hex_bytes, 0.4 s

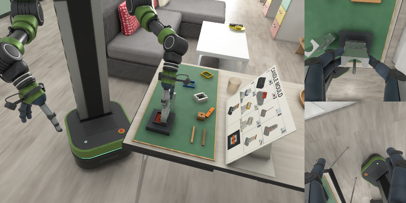R -351 568 528, 5 99 -12, -92 9 39, 126, tips 0 -75 146, 12 74 147, -12 74 147. L 95 604 717, 2 100 1, -29 1 -96, 46, tips 0 31 145, 12 -32 146, -12 -32 146. Base. Camera 1518, 4 65 76, 100 -6 0

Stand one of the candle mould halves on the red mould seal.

8008008008008008000008008008008008008008008008007F37FF8707EF8157F8C06800800800800800800800800800800800800
